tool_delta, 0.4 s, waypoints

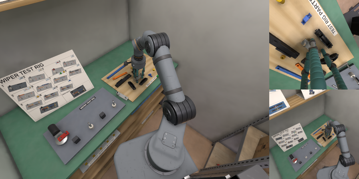R 27 708 660, 1 100 0, 76 -1 -65, 57. Camera 731, 0 79 61, 100 0 0

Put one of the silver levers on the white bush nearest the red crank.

R500500500501501500457
